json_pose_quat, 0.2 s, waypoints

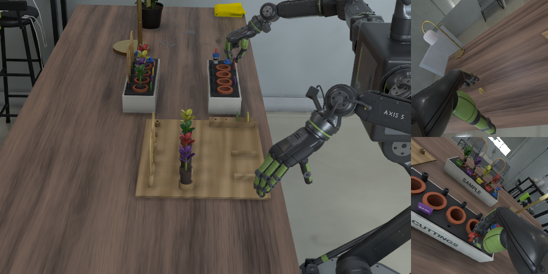R 410 -651 110, 11 -2 -99, 99 -1 11, 0, tips 14 38 124, 24 52 125, 7 53 125, -10 43 56, -22 42 51. L 367 421 259, 1 0 -100, -96 -26 0, 96, tips 15 12 123, 21 -106 124, 4 -106 125, -13 -107 122, -28 -104 102. Base. Camera 576 1563 1008, -3 -87 -49, -100 1 3
{"right": {"position": [0.410, -0.651, 0.110], "rotation": [0.044, 0.709, 0.703, 0.031], "gripper": 0.000, "thumb": [0.014, 0.038, 0.124], "index": [0.024, 0.052, 0.125], "middle": [0.007, 0.053, 0.125], "ring": [-0.010, 0.043, 0.056], "little": [-0.022, 0.042, 0.051]}, "left": {"position": [0.367, 0.421, 0.259], "rotation": [0.001, -0.795, 0.607, -0.002], "gripper": 0.096, "thumb": [0.015, 0.012, 0.123], "index": [0.021, -0.106, 0.124], "middle": [0.004, -0.106, 0.125], "ring": [-0.013, -0.107, 0.122], "little": [-0.028, -0.104, 0.102]}, "base": [0.000, 0.000, 0.000]}

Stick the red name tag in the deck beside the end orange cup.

{"right": {"position": [0.410, -0.650, 0.114], "thumb": [0.015, 0.048, 0.121], "index": [0.022, 0.048, 0.123], "middle": [0.006, 0.047, 0.123], "ring": [-0.011, 0.043, 0.055], "little": [-0.021, 0.041, 0.052]}}
